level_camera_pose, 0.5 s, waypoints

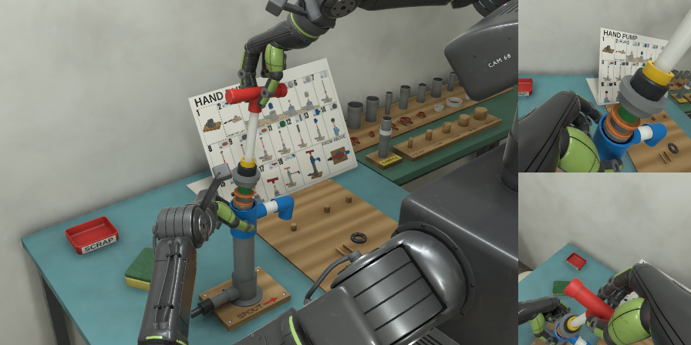R -3 460 978, -16 97 -18, -69 2 72, 13, tips 23 31 124, 25 62 126, 5 55 123, -10 43 56, -22 42 50. L -37 695 957, 66 62 42, 52 1 -85, 29, tips 15 -16 124, 16 -74 125, 7 -45 62, -10 -43 56, -22 -42 51. Base. Camera 902, 0 53 85, 100 0 0
R499615495484597482431502572013t500500500i500500500m500500500r500500500l500500500 L491674489566562542552501415029t500500500i500500500m500500500r500500500l500500500 B500500500

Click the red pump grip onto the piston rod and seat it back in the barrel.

R500615495483597482431502572000t499521493i497485494m500493496 L491674489566562542552501415014t502478495i502523494m500501501
